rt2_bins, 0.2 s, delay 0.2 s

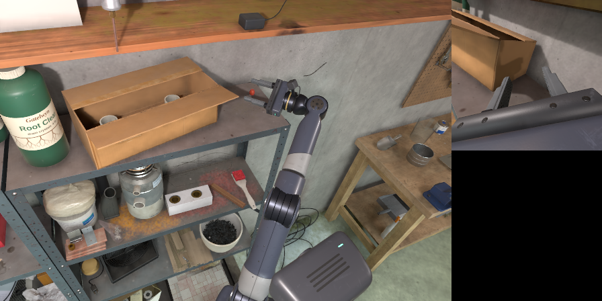R 218 -499 1599, 99 -16 -3, -12 -82 56, 56. Camera 115 400 2204, 13 -69 -71, -96 -26 8

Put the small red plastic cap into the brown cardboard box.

0 115 104 110 172 139 78 124
